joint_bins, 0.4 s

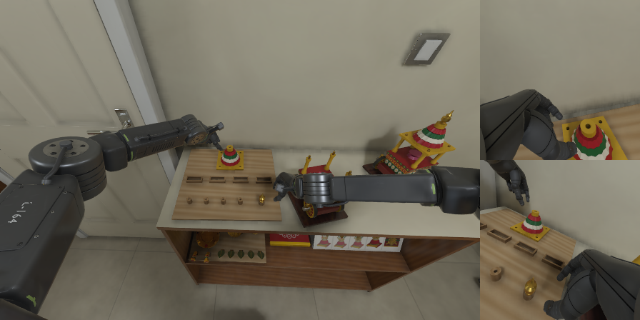R joints 86 48 -115 115 -150 46 -73, 511 -117 78, 2 34 -94, 100 -6 0, 22, tips 13 16 104, 13 63 106, 5 37 62, -9 34 55, -18 33 50. L joints 83 21 -104 60 64 -34 80, 717 82 112, 10 -43 -90, -97 -24 1, 25, tips 13 -13 105, 13 -66 106, 5 -36 62, -8 -34 55, -18 -33 50. Torso joints 756. Base. Head 0 45. Camera 137 -1 609, 70 0 -71, 0 -100 0

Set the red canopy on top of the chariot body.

128 128 128 128 128 128 128 69 128 128 128 128 128 128 128 128 128 128 128 128 128 128 128 128 128 128 128 128 128 128 78 128 128 128 128 128 128 128 128 128 128 128 128 128 128 128 128 128 128 128 128 128
